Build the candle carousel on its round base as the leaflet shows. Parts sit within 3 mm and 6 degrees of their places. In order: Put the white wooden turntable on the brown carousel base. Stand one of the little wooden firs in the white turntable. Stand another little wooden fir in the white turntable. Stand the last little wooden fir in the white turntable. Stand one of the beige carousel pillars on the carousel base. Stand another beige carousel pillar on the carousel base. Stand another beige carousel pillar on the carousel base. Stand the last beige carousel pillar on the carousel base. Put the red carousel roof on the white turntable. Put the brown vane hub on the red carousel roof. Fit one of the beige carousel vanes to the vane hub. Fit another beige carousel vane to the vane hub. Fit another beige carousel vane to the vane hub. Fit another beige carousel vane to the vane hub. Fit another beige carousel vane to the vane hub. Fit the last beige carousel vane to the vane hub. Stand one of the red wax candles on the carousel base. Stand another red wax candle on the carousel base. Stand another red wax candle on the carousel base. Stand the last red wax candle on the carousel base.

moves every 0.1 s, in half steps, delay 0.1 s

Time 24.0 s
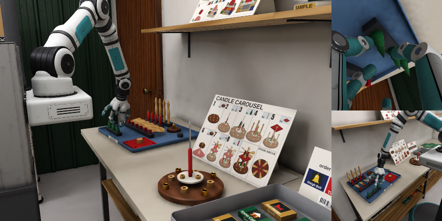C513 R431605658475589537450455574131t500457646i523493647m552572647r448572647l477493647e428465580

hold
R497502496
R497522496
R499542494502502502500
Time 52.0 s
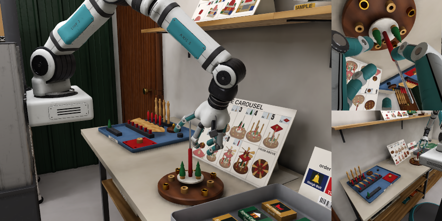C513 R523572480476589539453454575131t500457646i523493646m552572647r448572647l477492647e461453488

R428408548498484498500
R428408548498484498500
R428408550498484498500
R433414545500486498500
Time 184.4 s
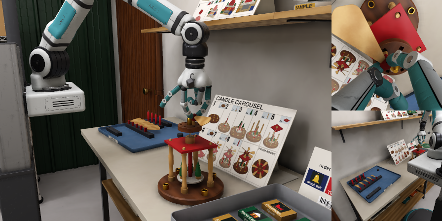C513 R522558490498600506459494591158t500528599i511497646m569594630r431595629l487497647e440448523

R498502498503494496500
R498504498
R496506501
R496510501
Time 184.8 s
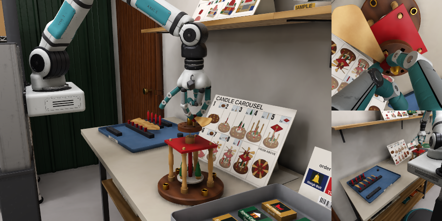C513 R522559490500600507456493590158t500528599i511497646m569594630r431595629l487497647e440448522

R496508501
R498502500
hold
hold
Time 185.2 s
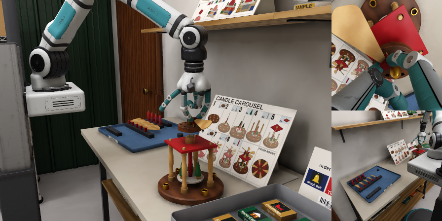C513 R522561490500600507456493590158t500528599i511497646m569594630r431595629l487497647e440449522

hold
R496502501
R496508501
R496510501
R498510500
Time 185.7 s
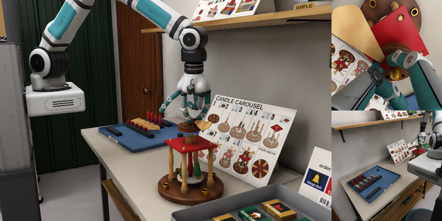C513 R522562490500600507456493590158t500528599i511497646m569594630r431595629l487497647e441449522

hold
hold
hold
Rt500499499i503499500l497499500
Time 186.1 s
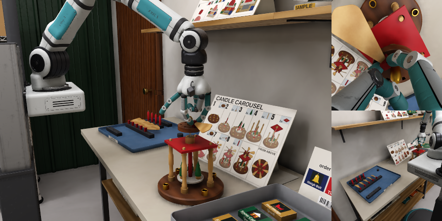C513 R522563490500600507456493590158t500528599i511497646m569594630r431595629l487497647e441450521

hold
Rt500500499i504499500l496499500
Rt500500501i504499500l496499500
Rt500501500i503498500l497499500
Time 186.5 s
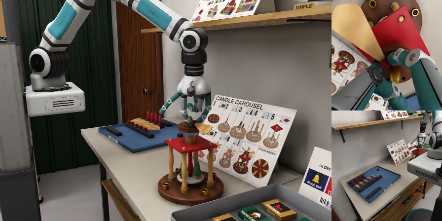C513 R522563490500600507456493590158t500527598i515496646m569594630r431595629l484496646e441450521

Rt500500499i503498500l497498500
Ri504498501l496498501
Ri504498501
Rl498499500
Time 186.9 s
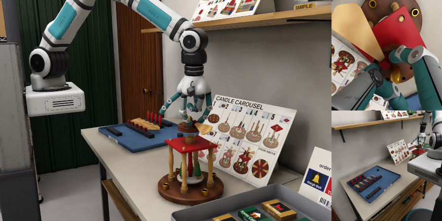C513 R522563490500600507456493590158t500527597i519494646m569594630r431595629l480494647e441450521

hold
Rt500500502
Rt500500501i501500500
R496494501
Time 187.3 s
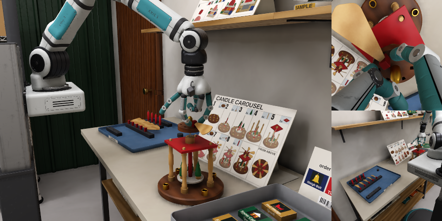C513 R522563490500600507456493590158t500527598i521493647m569594630r431595629l479493647e441450521

R495472505
R490452515500498500500
R480454545500492500500t500500501
R470472577498484500500t500501502
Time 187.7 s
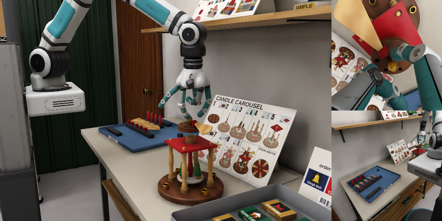C513 R520556494500600507454493588158t500527598i521493647m569594630r431595629l479493647e437446525

R463498602496476501500
R461522612496470503500
R463532614497466504500t500500499
R463532614499464504500
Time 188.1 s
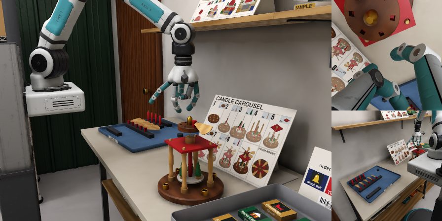C513 R512559518497600503436495577158t500528600i521493647m569594630r431595629l479493647e432440535

R461532614499466504500
R461532612499466504500t500500501
R463534612499466504500
R463532612501466504500
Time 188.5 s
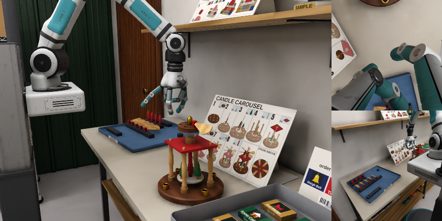C513 R504567543493600500418494557158t500528600i521493647m569594630r431595629l479493647e430439544

R463532614501466504500
R463532612501466504500t500500499
R463534612501466506500
R463532612501466506500
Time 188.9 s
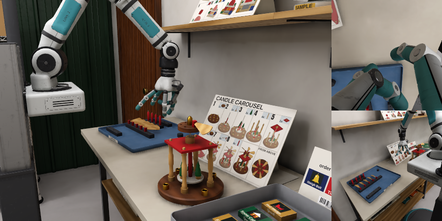C513 R496574568490599497406491534158t500528599i521493647m569594630r431595629l479493647e432440555

R463532612501466506500
R463532612503466506500t500500501
R465532612503468506500
R465532612503468506500
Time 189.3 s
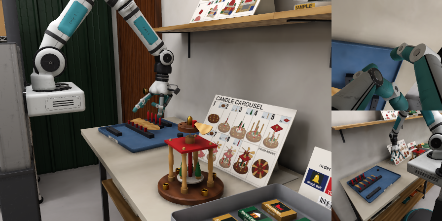C513 R488582593486599494401487509158t500528600i521493647m569594630r431595629l479493647e435445567

R465532612503466506500t500500499
R462532610503466508500
R462532610503466508500
R464532610503466508500t500500501
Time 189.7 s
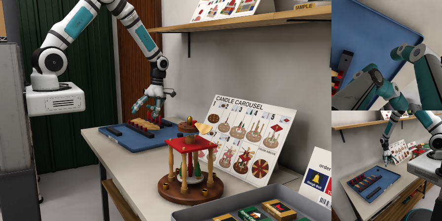C513 R480589618483598490403482483158t500528599i521493647m569594630r431595629l479493647e436452582

R465532612503468508500
R465534612503468510500
R464534610505468509500
R465536604505468507500t500500499
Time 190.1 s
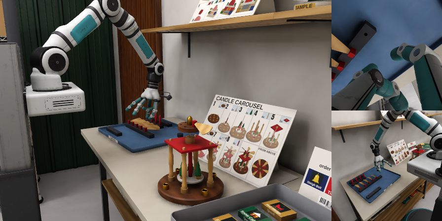C513 R472597643479597487412476459158t500528600i521493647m569594630r431595629l479493647e436464598

R474548576505476505500
R484558545503488504500
R494538517502496502500
Rt500500501
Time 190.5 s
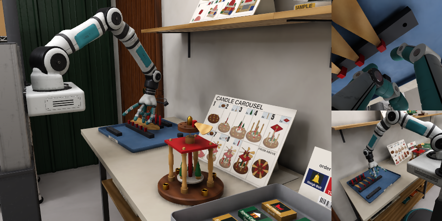C513 R468608656478596485419473448158t500528599i521493647m569594630r431595629l479493647e437476607

R501496496
hold
Rt500500499
hold
R499498496
R501498494
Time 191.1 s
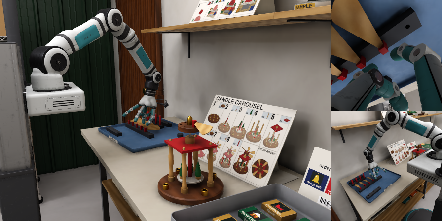C513 R468608655478597486418474448158t500528599i521493647m569594630r431595629l479493647e437475607

Rt500500501
hold
hold
R498516498t500499500
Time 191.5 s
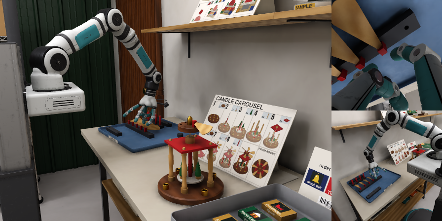C513 R469608655478597486418474448158t500528600i521493647m569594630r431595629l479493647e437475606

R500534498
R500534498t500499499
R500524498t500500498
R497514496
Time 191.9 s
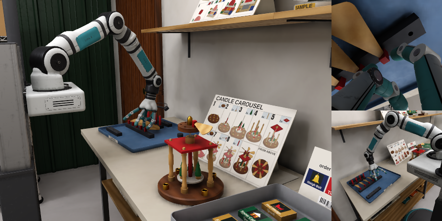C513 R469614655478597486418474448158t500527599i521493647m569594630r431595629l479493647e439480608

Rt500501500
Rt500500501
R500496498t500499499
Rt500499499i496501500l504501500
Rt500499499
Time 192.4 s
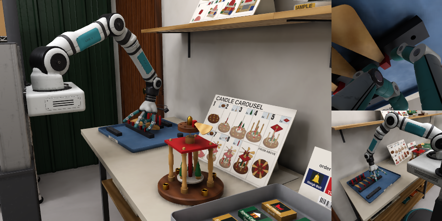C513 R469615655478597486418474448158t500527598i521493647m569594630r431595629l479493647e439481608

Rt500500499
Rt500501500i496501500l504501500
Rt500501501i496501500l504501500
Ri495502499l504502499
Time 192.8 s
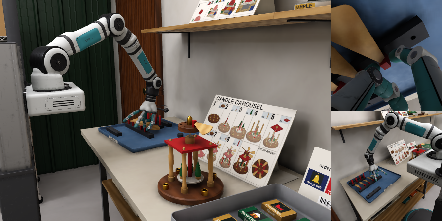C513 R469615655478597486418474448158t500527598i517495647m569594630r431595629l484494647e439480608

Rt500499499i494502498l505502498
Ri494502498l506502498
Ri494502497l506502498
Ri493502496
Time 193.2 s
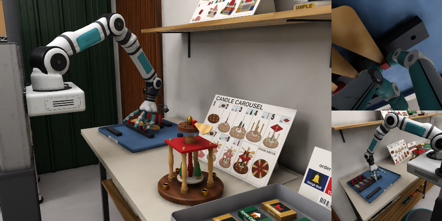C513 R469615655478597486418474448158t500527597i512496646m569594630r431595629l487496646e439480608

Rl506501497
Rt500501502
Rt500501501
R499494496t500500499l506500497
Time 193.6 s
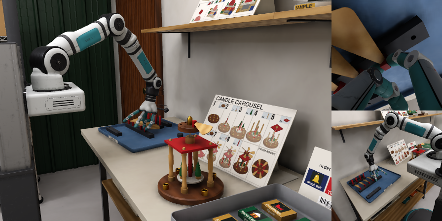C513 R469615655478597486418474448158t500527598i512497646m569594630r431595629l488497646e439480608

R499474496
R501452490500504498500
R509442460495524495500
R519444429492546489500
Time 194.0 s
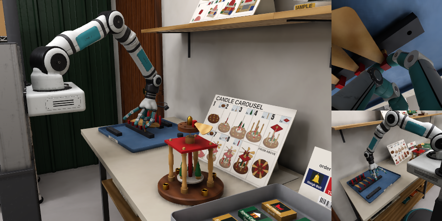C513 R469609653479597486416475451158t500527596i512497646m569594630r431595629l488497646e437473605

R524452408490560485500
R525458398490566483500
R526462396490568483500
R526462396492570485500
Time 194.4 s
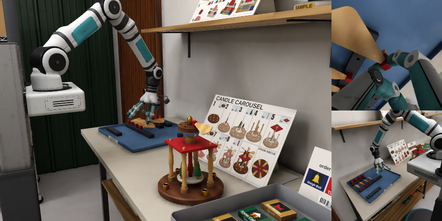C513 R475599633484598488401484496158t500527596i512497646m569594630r431595629l488497646e437459591

R526462396492570485500
R524462396492568485500
R525462398494568485500
R527462398494570485500
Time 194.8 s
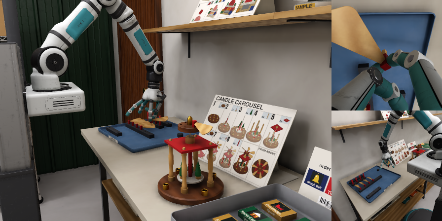C513 R481591611490599490412496548158t500527596i512497646m569594630r431595629l488497646e435448577

R527462398496570486500
R526462396498568486500
R526462396498568486500
R527462398498570486500
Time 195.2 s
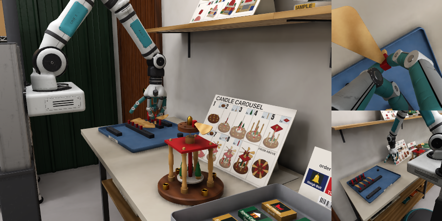C513 R487583589496600493449504586158t500527596i512497646m569594630r431595629l488497646e430441564

R526464396500570486500
R526464396502570488500
R527462398502570488500
R527462398502570488500
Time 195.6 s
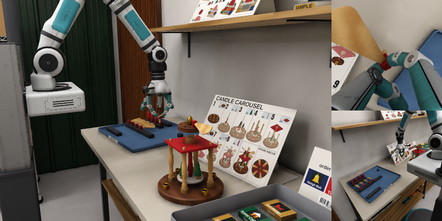C513 R493575566502600495501505600158t500527596i512497646m569594630r431595629l488497646e424436553

R525462398505570489500
R525462398507568489500
R526462396507568489500
R526464396507570489500
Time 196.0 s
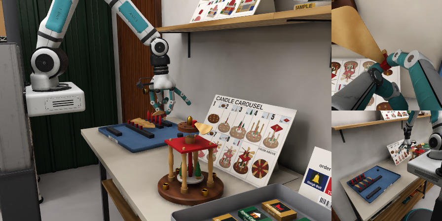C513 R499567544509600496552499586158t500527596i512497646m569594630r431595629l488497646e420434544

R527464398509570489500
R527462398511568488500
R525462398511568490500
R525464398513568490500
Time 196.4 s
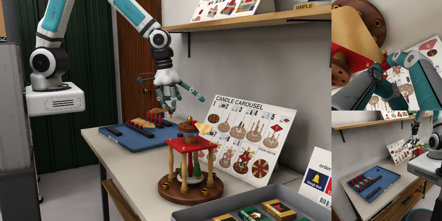C513 R506559521515599498587488547158t500527596i512497646m569594630r431595629l488497646e418434538

R525464398513568490500
R525470402513566492500
R517504429511548494500
R509536460506526497500
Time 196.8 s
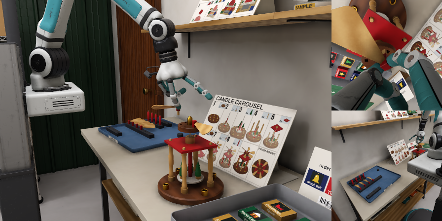C513 R511553500520598500598480497158t500527596i512497646m569594630r431595629l488497646e421436531

R504530485502510498500
hold
hold
R496498503
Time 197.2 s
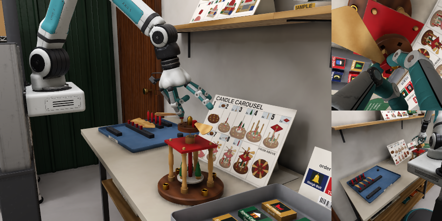C513 R512558496522598500597479490158t500527596i512497646m569594630r431595629l488497646e423437530

hold
hold
hold
R496500503
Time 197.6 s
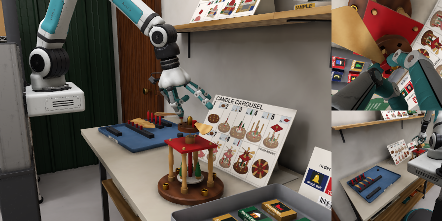C513 R512558497522598500597479490158t500527596i512497646m569594630r431595629l488497646e423437530

hold
hold
hold
hold
R498500500494500503500
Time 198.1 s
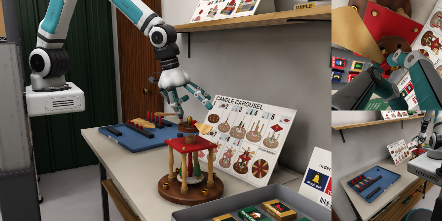C513 R512558497522598500597479490158t500527596i512497646m569594630r431595629l488497646e423437530

R498504500488500504500
R498506502
R498506502496500501500
R498506500
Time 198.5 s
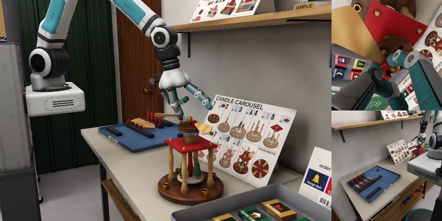C513 R512559497520598494598480491158t500527596i512497646m569594630r431595629l488497646e424437531

R496508499
hold
R498500500
hold
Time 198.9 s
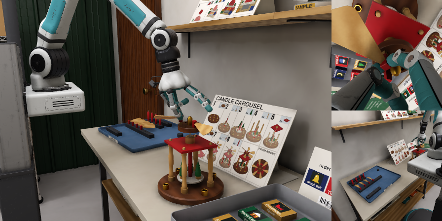C513 R512561497520598494598480491158t500527596i512497646m569594630r431595629l488497646e425437531

hold
R498504500
R498510500
R498512500
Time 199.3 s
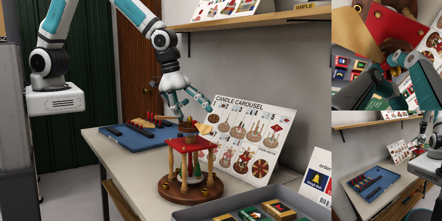C513 R512562497520598494598480491158t500527596i512497646m569594630r431595629l488497646e425438530

R498510500
hold
hold
hold
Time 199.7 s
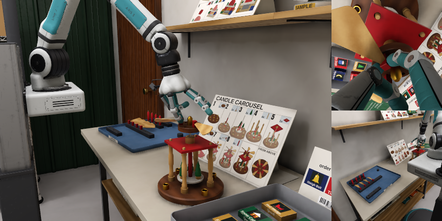C513 R512563497520598494598480491158t500527596i512497646m569594630r431595629l488497646e426438530

Rt500501502i503499500l497499500
Rt500500499
Ri504499500l496499500
Rt500499499i504499500l496499500
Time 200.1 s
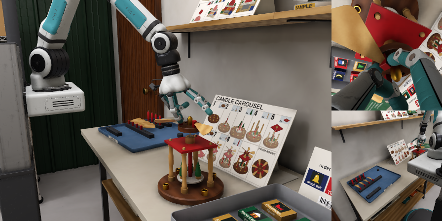C513 R512563497520598494598480491158t500527596i514497646m569594630r431595629l485496646e426438530

Rt500500501i503498500l497498500
Ri503498500l497498500
Rt500501502i504498501l496498501
Ri504498501
